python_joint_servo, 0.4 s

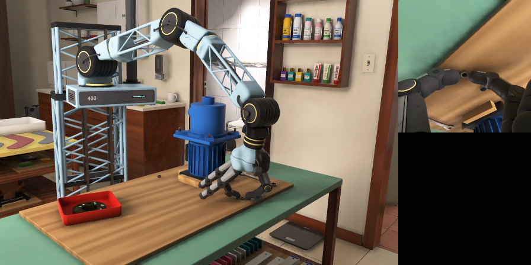R joints -22 71 -16 58 18 64 124, 853 215 818, -19 -3 -98, -47 -87 11, 14, tips 0 -20 157, 30 123 158, 0 17 160, -30 125 157. Torso joints 565. Base. Camera 1687 -441 1240, -84 50 -21, 51 86 2
arm.servo_j([-0.385, 1.232, -0.274, 1.016, 0.315, 1.123, 2.173])
arm.gripper.move(0.014)
arm.move_thumb(0.000, -0.020, 0.157)
arm.move_index(0.030, 0.123, 0.158)
arm.move_middle(0.000, 0.017, 0.160)
arm.move_ring(-0.030, 0.125, 0.157)
torso.move(0.565)
base.move(0.000, 0.000, 0.000)

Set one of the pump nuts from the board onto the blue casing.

arm.servo_j([-0.385, 1.234, -0.274, 1.014, 0.315, 1.126, 2.174])
arm.gripper.move(0.003)
arm.move_thumb(0.000, -0.015, 0.158)
arm.move_index(0.030, 0.125, 0.157)
arm.move_middle(0.000, 0.010, 0.160)
arm.move_ring(-0.030, 0.124, 0.157)
